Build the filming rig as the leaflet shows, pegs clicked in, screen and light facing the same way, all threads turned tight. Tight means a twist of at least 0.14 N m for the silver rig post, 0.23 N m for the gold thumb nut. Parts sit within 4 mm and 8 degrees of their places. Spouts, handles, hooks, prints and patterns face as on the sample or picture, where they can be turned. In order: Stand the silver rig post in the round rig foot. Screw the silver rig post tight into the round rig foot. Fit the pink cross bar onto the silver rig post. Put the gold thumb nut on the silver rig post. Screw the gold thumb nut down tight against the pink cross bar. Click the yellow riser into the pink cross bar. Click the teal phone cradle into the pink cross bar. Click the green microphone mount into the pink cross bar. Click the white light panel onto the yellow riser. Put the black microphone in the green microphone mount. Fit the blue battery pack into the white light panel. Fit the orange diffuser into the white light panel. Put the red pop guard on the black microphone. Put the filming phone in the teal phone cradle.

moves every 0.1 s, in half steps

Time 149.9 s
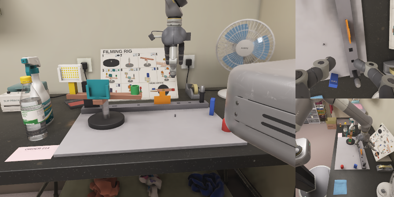C518 R527537457500600505515495599035t500470676i530625657m500528678r470624657e529420367

R599526526500504500500
R601526526
R601526526501502499500
R593524523
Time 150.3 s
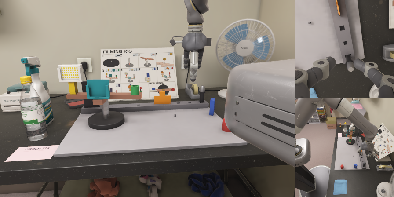C518 R550543463501600505517495598035t500470676i530625657m500528678r470624657e538422375

R577524520500502500500
R550524514
R527524509
R511514502
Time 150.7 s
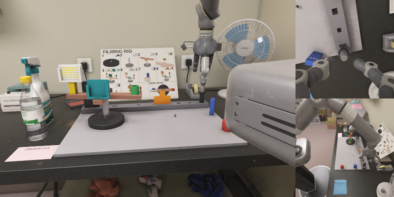C518 R559548466500600504518496598035t500470676i530625657m500528678r470624657e543426381

hold
hold
R499500499
hold
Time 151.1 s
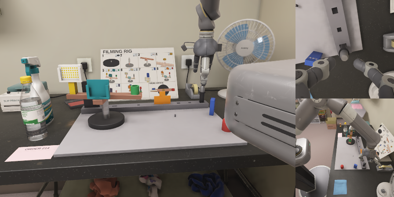C518 R559548466501600505518495598035t500470676i530625657m500528678r470624657e543426381

R500500500
R500506500t500501500m500498500
R500518500t500505499i500498502m500492498r500498501
R500528500t500502500i500499500m500498500r500500499
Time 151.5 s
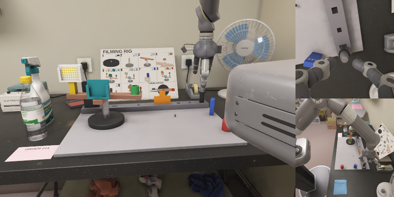C518 R559551466501600504518495598029t500472675i530624658m500524677r470623659e543427382

R500534500t500507499i500498502m500491498r500498502
R500532500t500500501i500502498m500503501r500502498
R500528500m500503501
R500518500t500504501i500503497m500498502
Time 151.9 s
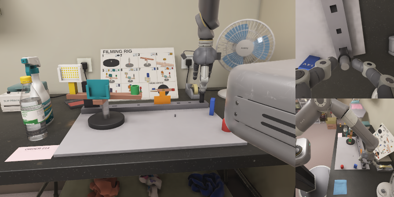C518 R559557466501600504518496598028t500473676i530623659m500524678r470621661e543430384

R500508500t500505500m500497501
R500502500t500506500m500495500
Rt500506500m500494500
Rt500505500
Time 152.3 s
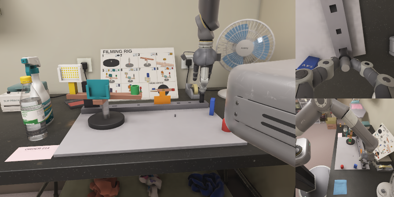C518 R559558466501600505518495598017t500479676i530621660m500520679r470619662e543431385

Rt500503499m500496498
Rt500507497i500500499m500488495r500502498
R500496500t500512494i500496503m500481491r500498501
R500484500t500513494i500494505m500480491r500495504
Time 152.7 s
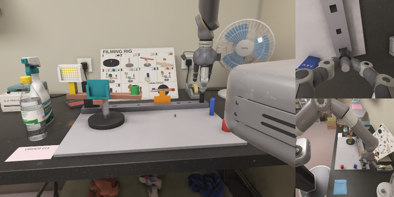C518 R559557466501600504518495598015t500480676i530615665m500519678r470615665e543431385

R499468499t500513495i500494504m500479492r500495504
R496454496i500496503m500479492r500496502
R477448487i500496502r500497502
R448452471i500495503r500498502
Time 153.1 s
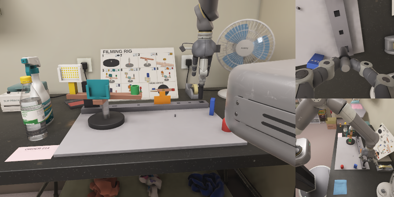C518 R557549465500600505518495598014t500480675i530610669m500518678r470609669e543425380

R423456459r500494504
R416458455i500493504r500497502e456466448
R416458455r500500499
R416460455
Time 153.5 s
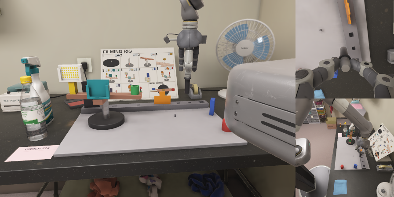C518 R538538454501600505518495598014t500480675i530602673m500518678r470603673e534417369

R416460452i500496502r500504497
R416458455
R416458455
R416458455i500497501
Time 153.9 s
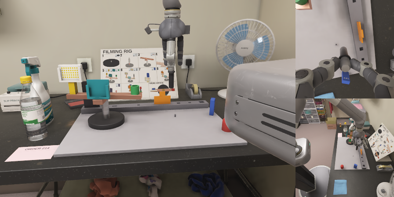C518 R519529444501600505518495598014t500480675i530599675m500518678r470602674e529411357

R415458454
R418458453i500497501
R416458455
R416462455
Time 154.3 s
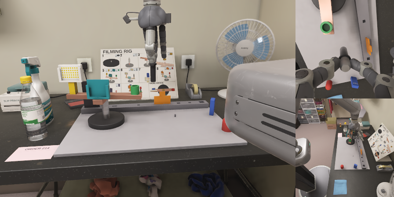C518 R501520433501600505518495598014t500480675i530596676m500518678r470602674e526407346

R418470456e479496464
R423486459e475502471
R445506468
R473520485
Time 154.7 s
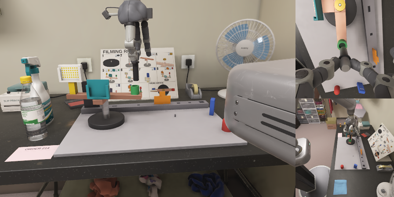C518 R486518425501600505518495598014t500480675i530596676m500518678r470602674e521407340

R491520495
R499510499
hold
hold
R500502500
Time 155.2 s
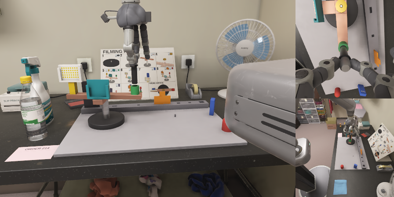C518 R486520425501600505518495598014t500480675i530596676m500518678r470602674e520408340

R500506500501500501500
R501508499503500500500
R501506499
R500506500
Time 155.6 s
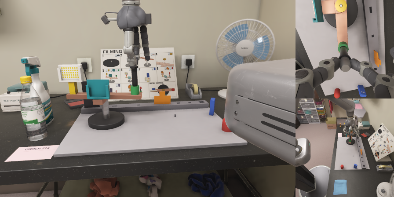C518 R486522425501600506518494598014t500480675i530596676m500518678r470602674e520408340

R500508500
R500508500
R500508500
R500512500
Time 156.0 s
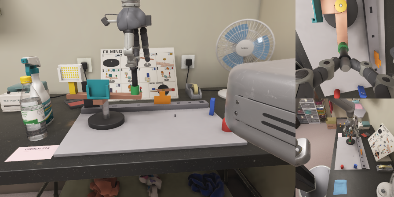C518 R486523425501600506518494598014t500481675i530596676m500518678r470602674e520408340

R500516500
R500516500
R500498500
hold
